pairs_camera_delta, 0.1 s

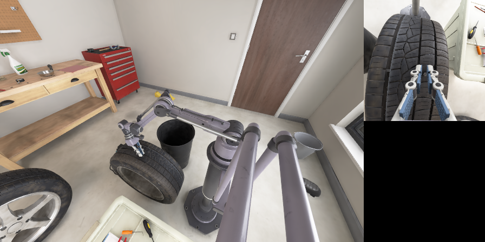R -286 225 847, 33 86 39, -33 49 -81, 11. Camera 1396, 0 -76 -64

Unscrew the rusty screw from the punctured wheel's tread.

position x=-1 y=+2 z=+3
